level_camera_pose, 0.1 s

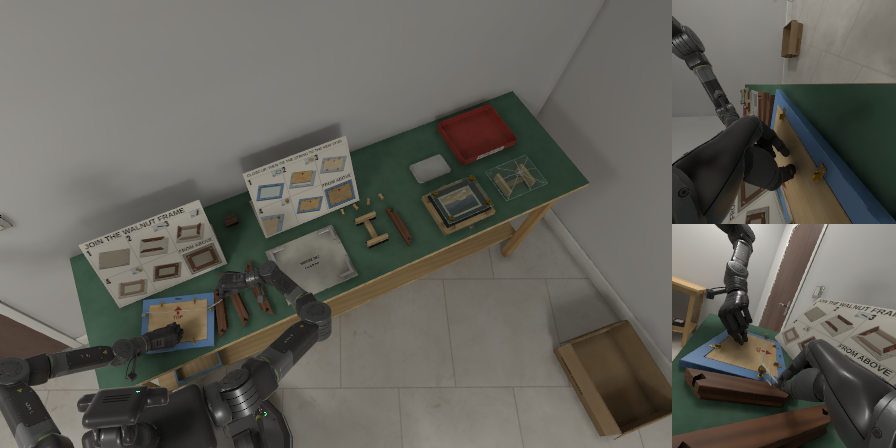R -397 1661 557, -53 80 -27, -85 -52 10, 0, tips 8 47 124, 18 45 124, 6 44 65, -10 42 59, -22 40 54. L -554 1681 437, 2 76 65, -100 0 3, 5, tips 15 -31 124, 16 -59 125, 6 -44 75, -10 -40 66, -21 -39 59. Base. Camera 1709, 1 89 46, 100 -1 0
R401915389447580473415448510000t500500500i500500500m500500500r500500500l500500500 L361920359502576565400500503005t500500500i500500500m500500500r500500500l500500500 B500500500

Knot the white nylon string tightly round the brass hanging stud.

R401914390450584478414452514000t507505499i500496498m500500502l501500499 L361923359502577564400500503014t505504501i499490502
